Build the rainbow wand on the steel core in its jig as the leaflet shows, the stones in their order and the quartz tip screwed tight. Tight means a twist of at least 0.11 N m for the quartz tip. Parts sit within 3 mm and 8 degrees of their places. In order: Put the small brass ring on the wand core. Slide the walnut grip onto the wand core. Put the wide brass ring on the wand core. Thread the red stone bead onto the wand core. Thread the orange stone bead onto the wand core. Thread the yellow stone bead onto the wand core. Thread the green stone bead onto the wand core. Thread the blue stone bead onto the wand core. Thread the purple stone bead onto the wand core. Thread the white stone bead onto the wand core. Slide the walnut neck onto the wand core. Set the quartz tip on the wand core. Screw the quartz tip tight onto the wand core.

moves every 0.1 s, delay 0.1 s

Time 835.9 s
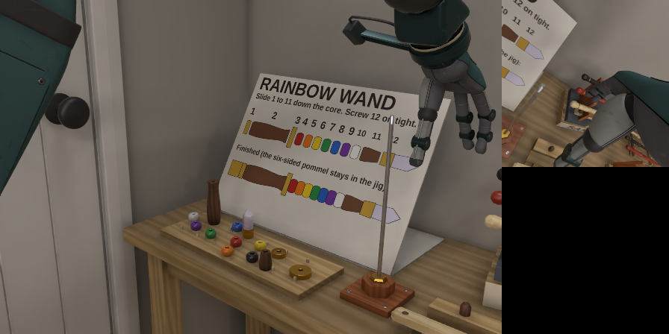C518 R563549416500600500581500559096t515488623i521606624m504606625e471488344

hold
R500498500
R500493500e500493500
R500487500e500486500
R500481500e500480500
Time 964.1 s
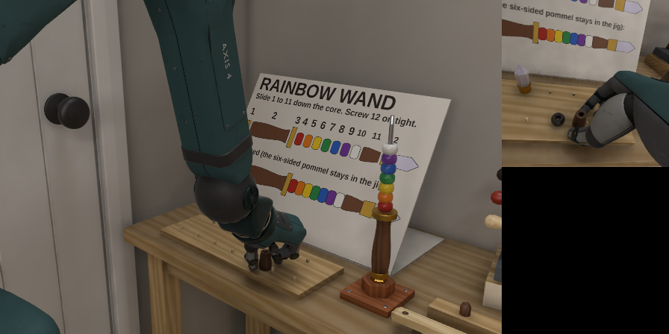C518 R508603444480587546591500541013t515527625i515567626m507544574e477476379

Rt500506500i501493500
Rt500506500i501493500
Rt500504499i501496499
Rt500506497i501494497m500499497
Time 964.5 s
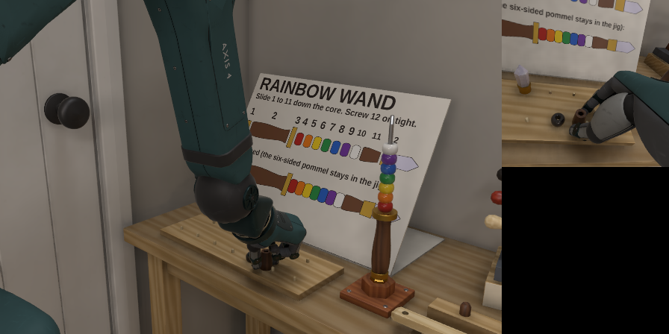C518 R508603444480587546591500541007t515531626i515562627m507544574e477476379

Rm500500497
Rm500500497
Rt501506499m500500497
R500497500
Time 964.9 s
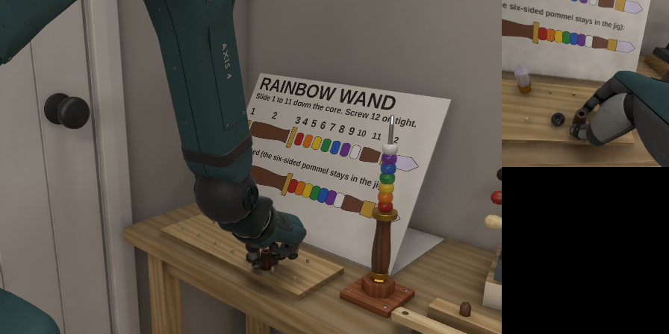C518 R508603444480587546591500541006t515531624i516562625m507544571e477476379

R500493500i500495499m500500497
R500487499
R502482499m500500497
R506473498500501500500
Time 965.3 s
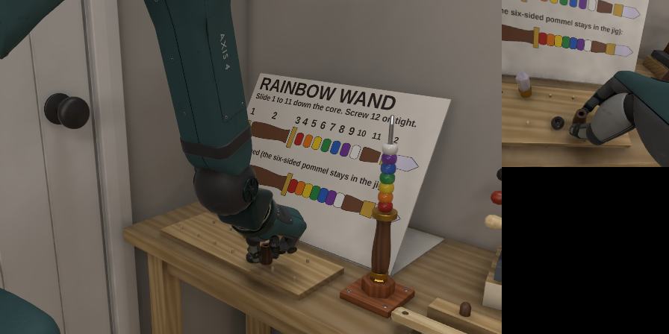C518 R508599444480587546591500541006t515532625i515562625m507544568e476474378

R512464495500503500500
R518456492500504500500
R521452491500505500500
R522452491499505500500
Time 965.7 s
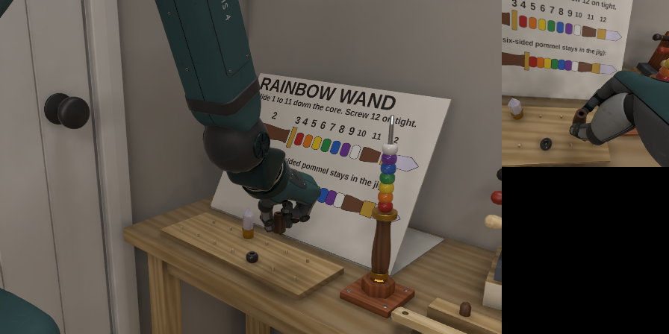C518 R513583441482586547593499537006t515532625i515562626m507544566e473465369

R523452491499505500500
R522451491500505500500
R522451490500505500500
R523451490500504500500
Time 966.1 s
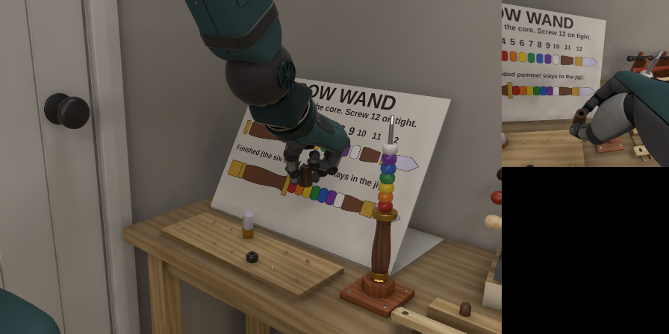C518 R524560437485586548596500529006t515532625i515562626m507544566e467452354

R523452491499504500500
R524453490500505500500
R525454489500505500500
R527462488500505500500
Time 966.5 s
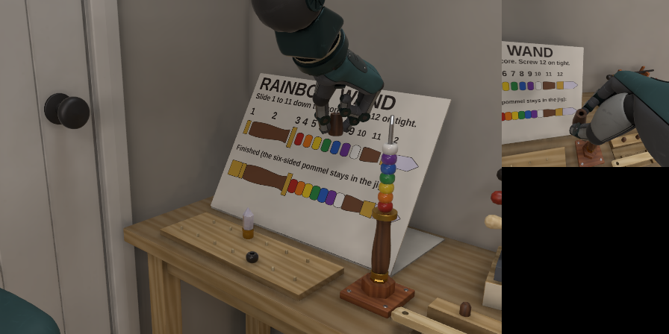C518 R533541433489586549597500523006t515532625i515562626m507544566e462448345

R529474488500505500500
R529488488500505500500
R527498489500505500500
R521503491500504500500
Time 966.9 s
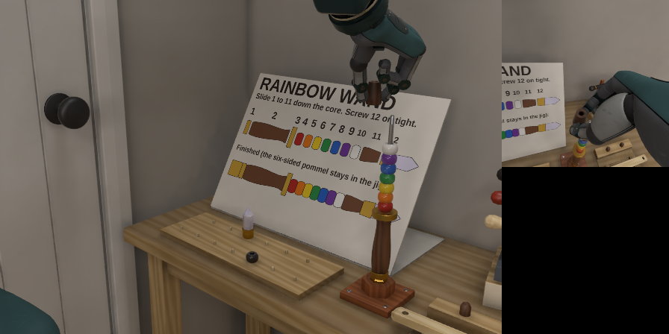C518 R544534429492587549599500516006t515532625i515562626m507544566e463447343

R513504494
R507503496
hold
R501500499500500500500
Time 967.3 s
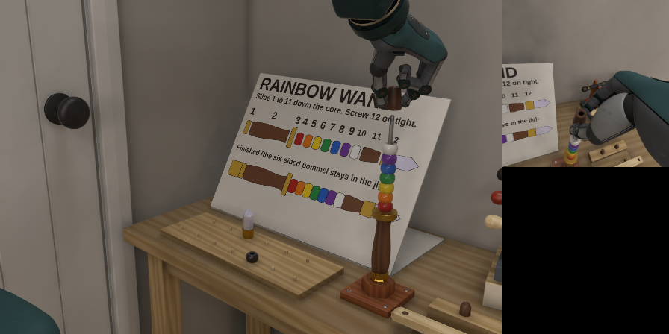C518 R548535427493587549599500513006t515532625i515562626m507544566e466448343

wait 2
R500502500501500500500
R499504500501501499500
R499507500
R500509500
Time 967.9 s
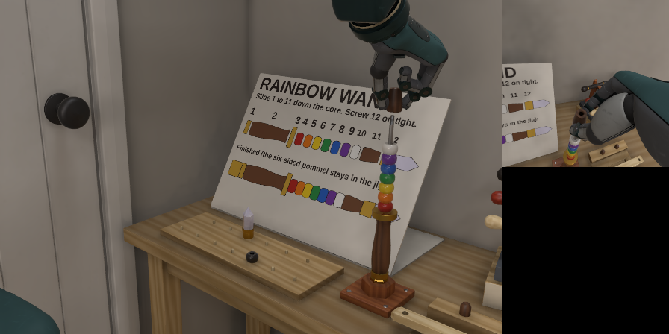C518 R548536427494586550599499513006t515532625i515562626m507544566e466448343

R500513500500500500500
R500517500
R500518500
R500516500
